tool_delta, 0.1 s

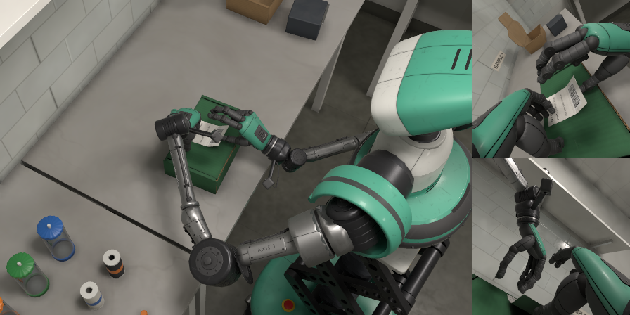R 28 1179 808, -84 35 41, -31 -94 15, 81, tips 15 -2 125, 23 94 125, 6 94 125, -10 40 66, -21 39 59. L -46 1209 785, -1 100 -1, -22 -1 -97, 44, tips 15 -17 124, 21 -77 126, 4 -76 125, -12 -77 122, -27 -78 109. Base. Camera 1321, 5 85 52, 100 -6 0

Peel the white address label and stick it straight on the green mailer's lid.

R500500500500500500501t500500500i500500500m500500500r500500500l500500500 L505483516501500499501t500501500m500500500r500500500l500500500 B500500500
